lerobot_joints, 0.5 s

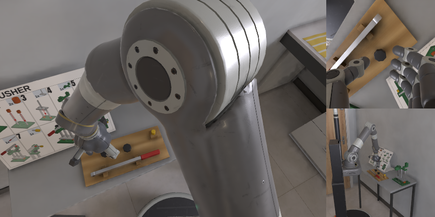R joints -26 38 23 115 -37 37 -1, 397 345 83, 0 0 -100, 50 87 0, 44, tips 0 -35 176, 30 33 178, 0 32 178, -30 33 178. Torso joints 787. Base. Camera 169 170 804, 49 -8 -87, -4 -100 7
{"j1.pos": -26.0, "j2.pos": 38.1, "j3.pos": 23.1, "j4.pos": 115.4, "j5.pos": -36.8, "j6.pos": 36.7, "j7.pos": -1.4, "grip.pos": 29, "thumb_x.pos": 0.0, "thumb_y.pos": -35.0, "thumb_z.pos": 175.9, "index_x.pos": 30.3, "index_y.pos": 32.6, "index_z.pos": 178.3, "middle_x.pos": 0.0, "middle_y.pos": 32.3, "middle_z.pos": 178.3, "ring_x.pos": -30.3, "ring_y.pos": 32.8, "ring_z.pos": 178.1, "t1.pos": 787.5, "forward.pos": 0.0, "left.pos": 0.0, "turn_left.pos": 0.0}

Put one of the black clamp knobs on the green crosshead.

{"j1.pos": -28.5, "j2.pos": 42.8, "j3.pos": 20.0, "j4.pos": 114.8, "j5.pos": -38.2, "j6.pos": 31.7, "j7.pos": 2.3, "grip.pos": 29, "thumb_x.pos": 0.0, "thumb_y.pos": -35.1, "thumb_z.pos": 176.0, "index_x.pos": 30.3, "index_y.pos": 32.9, "index_z.pos": 177.5, "middle_x.pos": 0.0, "middle_y.pos": 32.2, "middle_z.pos": 178.4, "ring_x.pos": -30.3, "ring_y.pos": 32.8, "ring_z.pos": 177.4, "t1.pos": 787.5, "forward.pos": 0.1, "left.pos": 0.0, "turn_left.pos": 0.0}
